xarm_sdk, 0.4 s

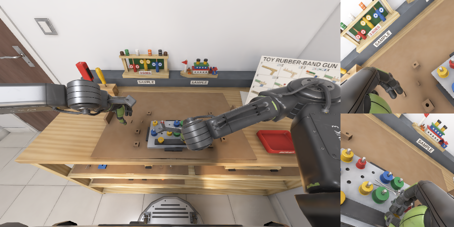R 373 -63 58, 2 2 -100, 98 -18 2, 4, tips 28 42 121, 24 60 125, 6 63 125, -10 41 63, -21 39 57. L 430 194 127, 0 1 -100, -100 6 0, 34, tips 16 -22 124, 24 -71 125, 6 -71 125, -10 -40 66, -21 -39 59. Base. Head 0 46. Camera 103 4 494, 69 0 -72, 0 -100 0
right.set_servo_cartesian([373.2, -63.2, 58.3, 179.0, -1.1, 79.8])
right.set_gripper_position(36)
right.move_thumb(28.3, 42.5, 120.7)
right.move_index(23.8, 59.7, 125.2)
right.move_middle(6.4, 63.3, 125.2)
right.move_ring(-9.7, 40.6, 62.8)
right.move_little(-21.3, 39.4, 56.8)
left.set_servo_cartesian([430.1, 193.5, 127.1, 179.9, 0.5, -93.2])
left.set_gripper_position(301)
left.move_thumb(15.6, -22.3, 124.2)
left.move_index(23.6, -71.4, 125.0)
left.move_middle(6.2, -71.2, 124.8)
left.move_ring(-9.7, -40.4, 65.7)
left.move_little(-21.0, -39.0, 59.3)
base.move(0.0, 0.0, 0.0)
head.move(0.1, 46.0)

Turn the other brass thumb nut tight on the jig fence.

right.set_servo_cartesian([369.5, -67.9, 51.3, 179.6, 0.4, 103.5])
right.set_gripper_position(364)
right.move_thumb(13.9, 12.9, 125.3)
right.move_index(23.8, 70.7, 125.2)
right.move_middle(6.4, 71.3, 125.2)
right.move_ring(-9.7, 40.6, 66.0)
right.move_little(-21.4, 39.5, 59.7)
left.set_servo_cartesian([430.3, 193.4, 127.1, 179.9, 0.5, -93.2])
left.set_gripper_position(299)
left.move_thumb(15.4, -22.5, 124.2)
left.move_index(23.6, -71.7, 125.0)
left.move_middle(6.1, -71.5, 124.9)
left.move_little(-21.6, -39.1, 58.9)
base.move(0.0, -0.1, 0.0)
